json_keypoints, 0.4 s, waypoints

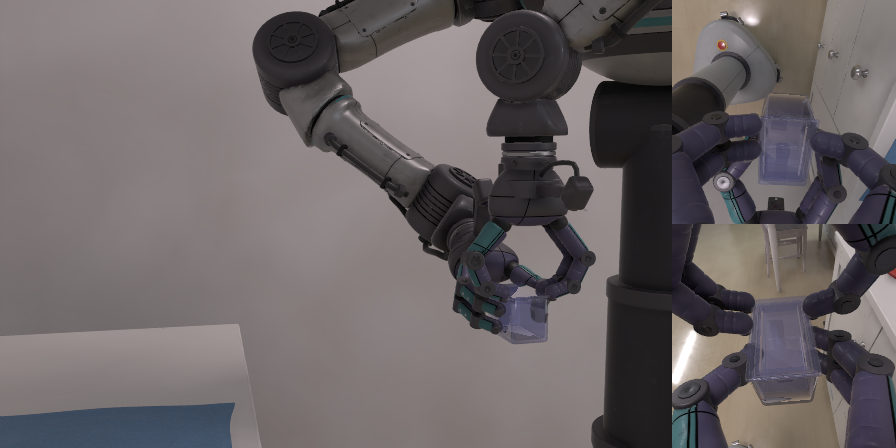R 289 -46 157, 66 66 -37, 71 -71 0, 22, tips 0 -17 95, 8 16 96, -8 16 96. L 298 -34 169, 1 1 -100, 72 -70 0, 24, tips 0 19 84, 8 -16 84, -8 -16 84. Camera 812 160 294, -81 -57 -12, -57 82 -1
{"right": {"points": [210.7, -124.8, 201.7, 274.6, -31.1, 157.2, 304.2, -60.7, 157.1], "thumb": [0.0, -16.9, 95.1], "index": [7.6, 16.2, 96.4], "middle": [-7.6, 16.2, 96.4]}, "left": {"points": [297.3, -35.8, 289.2, 313.8, -49.6, 169.1, 282.3, -19.1, 169.3], "thumb": [0.0, 19.1, 84.2], "index": [7.6, -16.0, 84.2], "middle": [-7.6, -16.0, 84.3]}}

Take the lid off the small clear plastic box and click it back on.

{"right": {"points": [210.6, -124.9, 201.6, 279.8, -36.5, 157.0, 298.9, -55.6, 157.0], "thumb": [0.0, 12.1, 78.0], "index": [7.6, -7.8, 84.4], "middle": [-7.6, -7.9, 85.4]}, "left": {"points": [297.8, -36.3, 292.8, 308.7, -44.7, 172.8, 288.2, -24.8, 172.9], "thumb": [0.0, 14.9, 82.1], "index": [7.6, -13.0, 83.3], "middle": [-7.6, -12.9, 83.2]}}
